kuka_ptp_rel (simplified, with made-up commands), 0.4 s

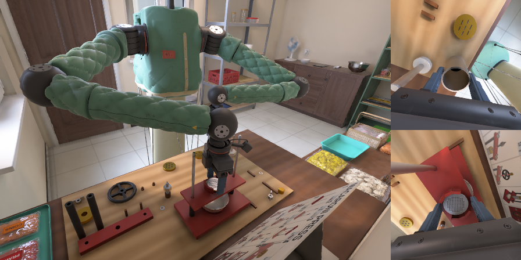R joints 81 32 -93 95 81 -83 -24, 804 -67 123, 0 0 -100, 100 -3 0, 66. L joints 60 44 -85 136 63 -94 25, 474 91 80, 0 0 -100, -91 -42 0, 55. Torso joints 730. Base. Camera 1212 -306 571, -81 33 -49, 36 93 3

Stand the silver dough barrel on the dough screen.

R: PTP_REL {A1 2.31, A2 0.36, A3 0.56, A4 1.05, A5 2.09, A6 -1.67, A7 0.88}
L: PTP_REL {A1 2.76, A2 -0.58, A3 1.17, A4 0.36, A5 3.59, A6 -1.14, A7 0.70}
L: GRIP(45.3)
